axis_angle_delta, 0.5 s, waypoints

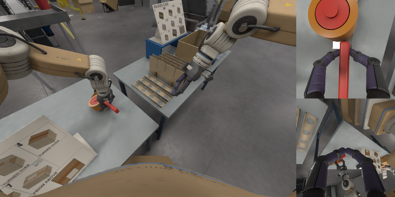R 392 -119 251, -18 45 -87, -96 13 26, 0, tips 0 -7 145, 0 6 146. L 454 253 69, 15 20 -97, 81 -58 1, 15, tips 0 15 145, 0 -17 146. Base. Head 0 52. Camera 99 0 587, 61 0 -79, 0 -100 0

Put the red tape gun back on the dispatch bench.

right position: 0.0 -0.1 0.0; rotation: -0.57 0.82 0.04 0.1; thumb: 0.0 0.3 -0.1; index: 0.0 -0.3 -0.1
left position: 0.3 0.6 -4.1; rotation: 0.85 -0.53 0.09 4.4; gripper: 0.0; thumb: 0.0 -2.6 -1.4; index: 0.0 4.4 -3.1
head: -0.2 0.1
